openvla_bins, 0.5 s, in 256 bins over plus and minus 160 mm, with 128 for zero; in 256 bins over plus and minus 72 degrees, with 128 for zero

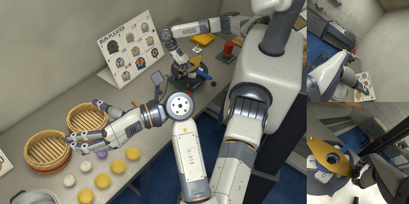R 149 -177 1636, -5 67 74, 83 43 -34, 30, tips 15 24 125, 24 69 126, 6 69 125, -10 40 66, -22 39 60. L -161 43 701, -91 -15 38, 37 -70 61, 96, tips 15 12 123, 21 -106 124, 4 -106 125, -13 -107 122, -28 -104 102. Base. Camera 1220, 4 -67 -74

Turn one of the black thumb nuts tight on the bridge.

129 128 128 128 126 126 23 129 134 126 128 124 127 128 124 127 128 128 127 128 128 127 128 128 128 128 128 128 255 128 128 128 128 128 128 128 128 128 128 128 128 128 128 128 128 128 128
